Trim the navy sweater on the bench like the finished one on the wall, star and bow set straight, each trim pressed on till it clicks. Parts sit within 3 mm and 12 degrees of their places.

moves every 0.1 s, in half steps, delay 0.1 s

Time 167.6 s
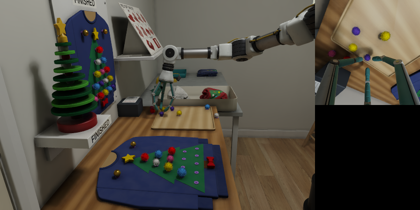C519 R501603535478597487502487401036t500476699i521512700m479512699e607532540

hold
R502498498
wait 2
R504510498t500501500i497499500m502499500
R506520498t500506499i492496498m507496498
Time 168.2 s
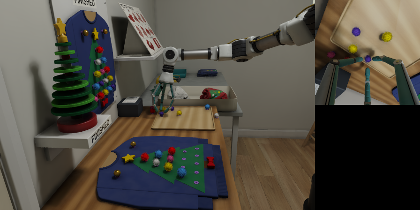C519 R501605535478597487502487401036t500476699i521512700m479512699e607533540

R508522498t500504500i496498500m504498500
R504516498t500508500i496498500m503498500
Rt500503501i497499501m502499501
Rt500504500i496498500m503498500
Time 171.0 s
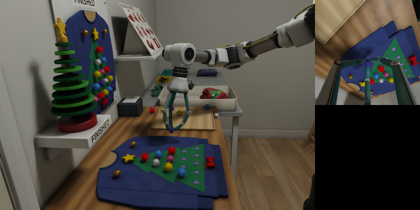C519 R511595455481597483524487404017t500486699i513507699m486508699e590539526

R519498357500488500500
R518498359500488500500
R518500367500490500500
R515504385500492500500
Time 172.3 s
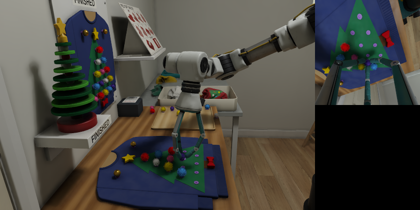C519 R516599413484597480535487407017t500486699i512508699m486508699e574546502

R506534500
R506540500
R504532500
R502522498m508496498
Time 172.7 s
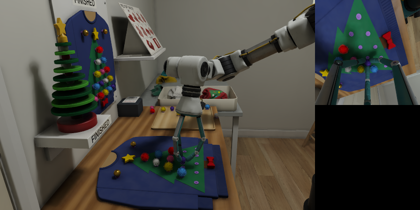C519 R517603413484597480535487407017t500486699i513508699m486508699e575548502

R502516498
hold
R502506498i493497498m509495496
Rt500505498i491496498m511495496
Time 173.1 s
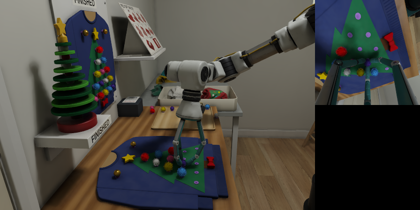C519 R517606414483597480535487407018t500486699i513508699m485509699e576549502

Rt500506498i490495497m512494496
Rm511494496
hold
R502508498t500511496i484492494m517490493
R502514498t500515495i479489492m522488491
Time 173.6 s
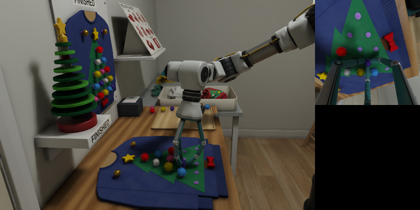C519 R517606414483597480535487407018t500486698i513508699m486509698e576549502

R502520498
R502528498
R502530498
R502528498t500515494i480488491m521487492
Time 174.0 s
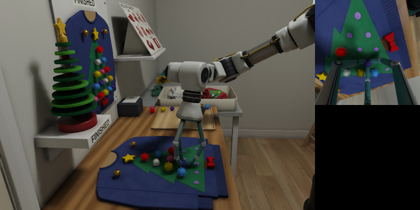C519 R517607414483596480535487407017t500487698i512508698m486509698e577549502

hold
hold
hold
R502514498
R502504498
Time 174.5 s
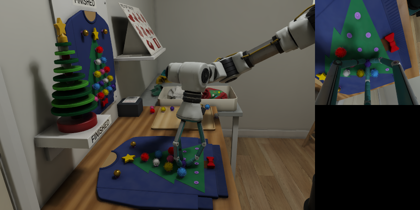C519 R517607414483596479535486407017t500487697i512508697m485509698e577550502

R502496496
R502492496
R502492496
hold
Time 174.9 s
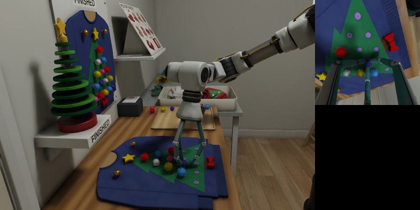C519 R517607414483597480535487407017t500487697i512508698m486509698e576549502

Rt500516495i479488492m520488493
hold
hold
hold
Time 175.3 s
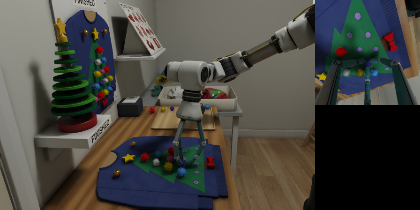C519 R517606414484597480535487407017t500486698i513507698m486508698e576549502

R500498498t500508497i489494496m510494496
R502496498t500500499i499500500m501500500
R502476502t500499500i501500500m499500500
R508454508
R520440537i500500499m499500500
R538442568t500495500i504503500m496503500
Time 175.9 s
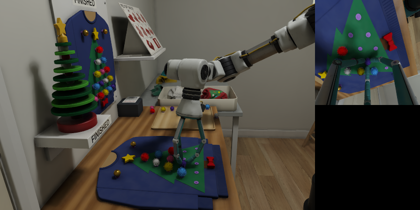C519 R517603414484597480535487407019t500485698i514508699m485508698e576548503

R552456599t500492501i506504501m495503501
R563474616t500493501i506504501m496503501
R567488624t500496501
R566494628m499501500
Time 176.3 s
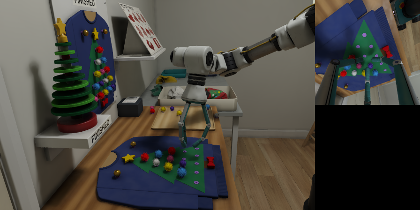C519 R524596428483597480535487407032t500478699i519511699m480511699e583544515

R569498626
R567498626500498500500m499500500
R569498626e623454593
R567498626t500499500e629444588
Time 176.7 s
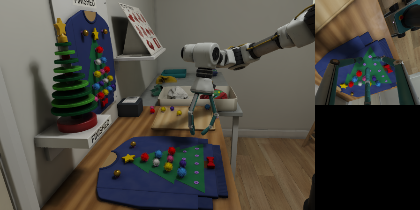C519 R533595447483597480535487407035t500476699i521512699m479512699e601541533

R569496626
R569498626
R569498626
R567498626
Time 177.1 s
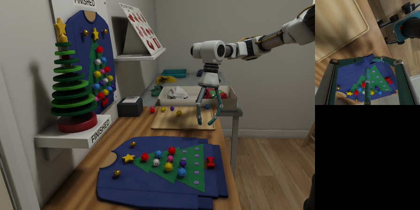C519 R546595470483596480536487407036t500475699i521512699m479512699e622531546

R567496626
R567496626
R567496626
R567498626
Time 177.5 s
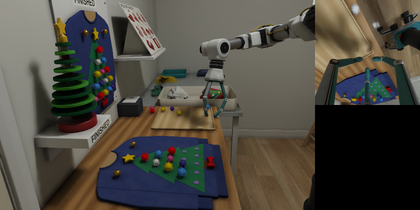C519 R556595492483596480536487408036t500475699i521512699m479512699e643517553

R565504626
R563512622
R554526603
R541542579
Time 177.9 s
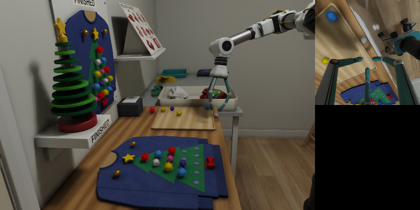C519 R567596513483596480536487408036t500475699i521512699m479512699e660500554

R525548548
R513546523
R508532506
hold
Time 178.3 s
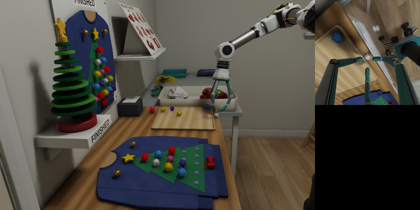C519 R572604523484597480536487408036t500475699i521512699m479512699e663495553

hold
hold
hold
R500510494t500502500i498499500m502499500
R500522494t500503499i496497499m504498499
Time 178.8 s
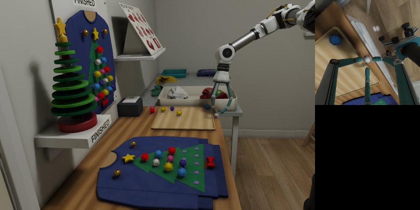C519 R573606524483597480536487407036t500475699i521512699m479512699e663496553

R500524496t500507498i490494497m510495497
R500516498t500503500i497498500m503498500
R500506498t500507501i498499501m502499501
Rt500501502i499500502m501499502
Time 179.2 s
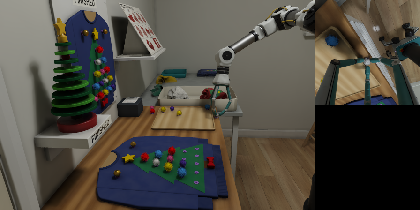C519 R572609523484597480536487407022t500481698i514508698m486508698e662498554

Rt500503501i497498501m503498501
Rt500502499i498499499m502499499
Rt500506498i493496497m507496497
Rt500508497i490495496m510494496
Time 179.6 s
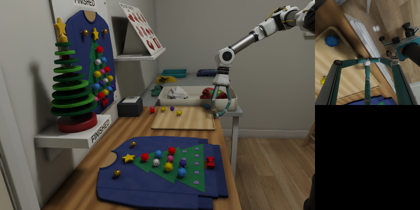C519 R572610523483597480536487407020t500484700i514508700m486509700e662498554

R500486496t500505498i493496497m507496497
R500462494i494496498
R493438482t500504499
R481422457i494497498m506496498
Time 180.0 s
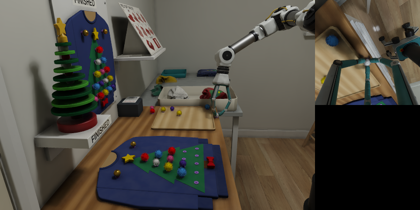C519 R572609523483597480536487407018t500485699i513508699m486508699e662497553

R464426428
R448446401
R437468384
R433484376
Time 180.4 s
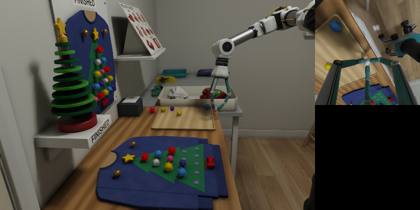C519 R567597514483597480536487407017t500485699i513507699m487508699e660499554

R431492374e398604494
R432496372e389598485
R432498372
R432498370
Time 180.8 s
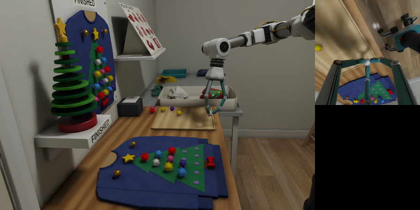C519 R556595494484597480535487407017t500485699i513508699m487508699e644517553

R432498370
R432496372
R432496372
R432498372
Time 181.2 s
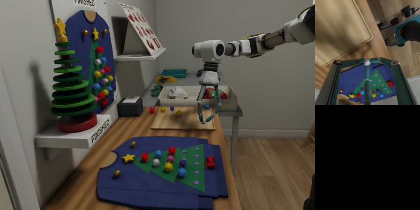C519 R545595473484597480536487408017t500485699i513508699m487508699e622531546

R432498372
R432496372
R434498372m506498499
R434498372e395520408
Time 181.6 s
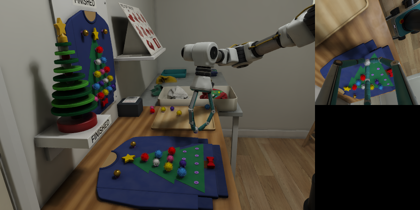C519 R533596452484597480536487407017t500485699i513508699m487508699e601540533

R439500380
R446504397500502502500
R459510419
R473518444
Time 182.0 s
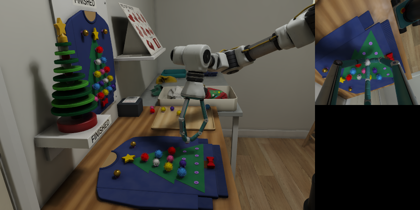C519 R522596433484597480535487407017t500485699i513508699m487508699e585544518

R484518467
R493512484
R498504492
hold
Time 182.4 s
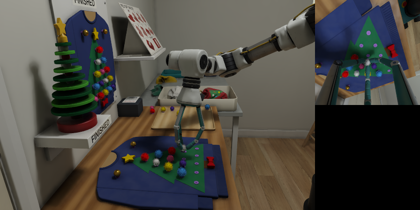C519 R519599426483597480535487407017t500485699i513508699m487508699e581545512

hold
R506516496
R508532496i493498498m506496497
R508538496
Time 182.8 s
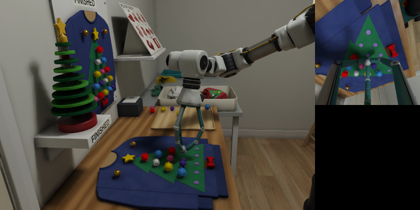C519 R519599425483596480535487407018t500485699i513508699m487509699e581546512

R504532498
R502522498
R502516498
hold
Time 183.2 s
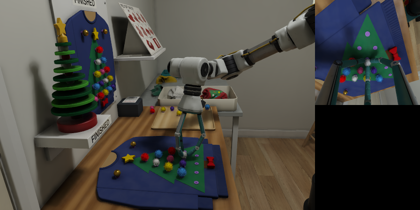C519 R519605425483597480535487407018t500485699i512509699m487509699e582548512

Rt500506498i495495498m506494498
Rt500507498m507492498
Rt500508497i493495497m508491497
Rt500508498
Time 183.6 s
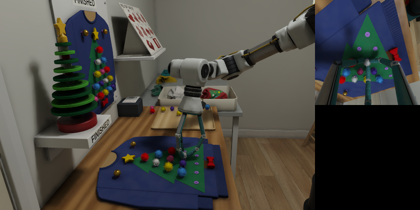C519 R519606425483596480535487407017t500484699i512507698m487510699e583548512

Rm508490497
R500508496t500512496i488493495m514487494
R500514496t500516494i483490493m519484491
R500520496t500517494
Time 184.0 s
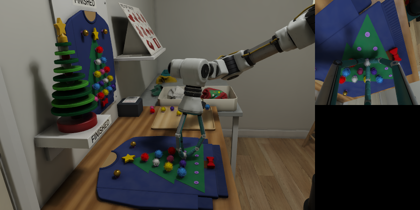C519 R519606425483596480535487407016t500485699i511507698m487509699e583548512

R500528498m519483492
R500530498t500516495m517482492
R500528498502500498500i483489493m519485492
R498528496
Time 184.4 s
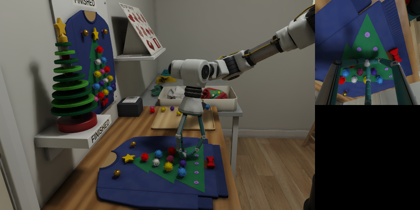C519 R519607425482596480535487407016t500485698i510507697m487510698e583549512

hold
hold
R498514496
R498504496
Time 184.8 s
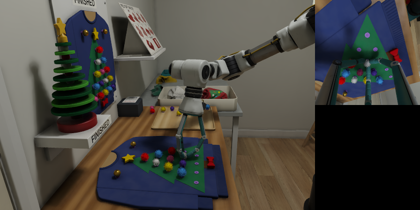C519 R520607426482596480535487407016t500486698i510507697m487511698e583549511

R498496496
R498490496
hold
hold
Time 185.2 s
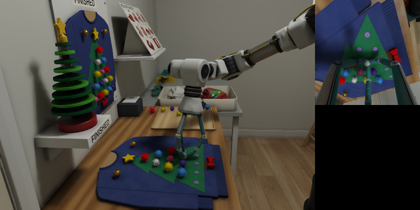C519 R520606426483597480535487407016t500485698i510507698m488510698e582549511

hold
hold
Rt500509497i491495496m509493496
Rt500500499i500501500m500500501
R500474500t500499500i501501500m499500500
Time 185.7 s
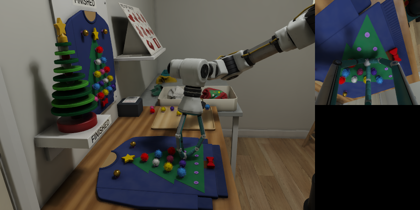C519 R519606425484597481535487407016t500485698i510507698m488510698e582548511

R502454508
R504442538t500499500m499500499
R506444574t500494501i507503501m494502501
R508458609t500491501i510505501m491503501
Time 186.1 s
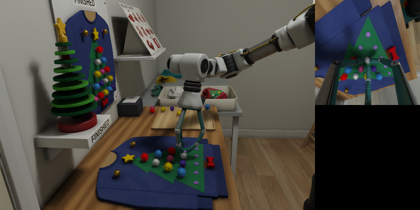C519 R519601427483597480535487407018t500484698i512508698m487510698e582546513

R508474627i509505501
R510486635t500496501m495501501
R510494637m498500500
R510496639i501500500
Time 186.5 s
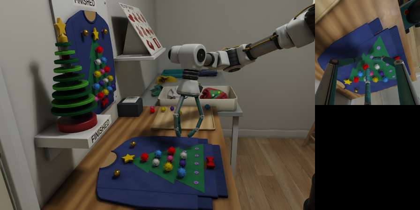C519 R520596444483597480535487407037t500475699i521513699m479513699e591541525

R508498639
R510498639
R510498639500498500500
R508496639
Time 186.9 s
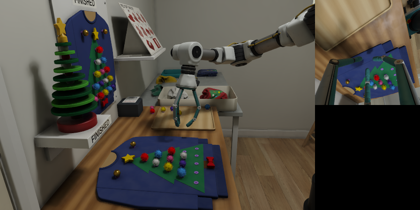C519 R522596470483597480535487407039t500474700i522513699m478513699e604537537

R510498639
R508496639
R510496639
R510498639
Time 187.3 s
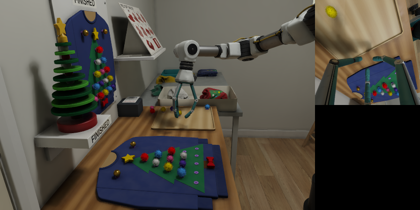C519 R523595493483597480536487408039t500474700i522513699m478513699e616532544

R510498639
R510502637
R508506631
R509518615
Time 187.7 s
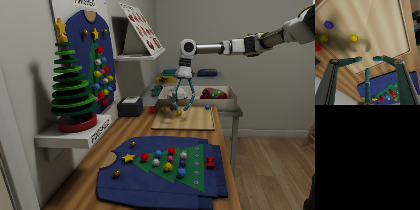C519 R524596516484596479536486408039t500474700i522513699m478513699e623528548

R507528589
R505536556
R502536528
R504528508
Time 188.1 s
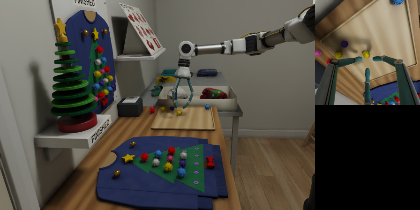C519 R525600533484596479536486408039t500474700i522513699m478513699e626527549

hold
R502504498
hold
hold
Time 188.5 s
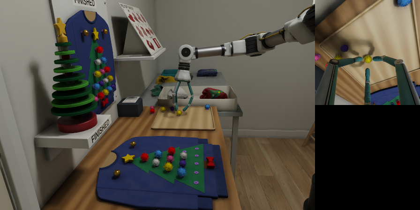C519 R525604534483597480536487408039t500474700i522513699m478513699e627528548

R502508498t500502499i498499500m502499500
R504520496t500505499i496498499m504497499
R504522496t500502500i499500500m501499500
R504516496t500506501i496498501m505497501
Rt500504501i493496501m503499501
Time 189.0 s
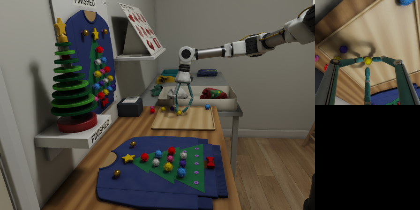C519 R525606534483597480536487407033t500477699i520511699m480511699e627529548

Rt500505500i497498500m504498500
Rt500504500i496497500m505497500
Rt500505498i495497498m506496498
Rt500508497i489493496m511494496
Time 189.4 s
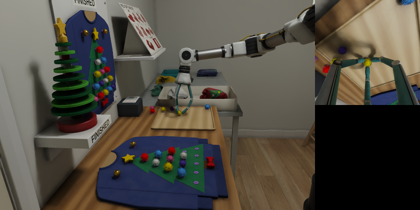C519 R525607534483597480536487408024t500482700i516509700m484509700e627530548

Rt500509497i488493495m512493495
R502486496m511494496
R500464494
R499444478
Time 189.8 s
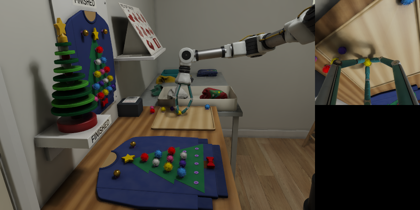C519 R525607534483597480536487408021t500484699i515509699m485509699e627530548

R499432450
R497438416
R497456388
R496476370e474504492
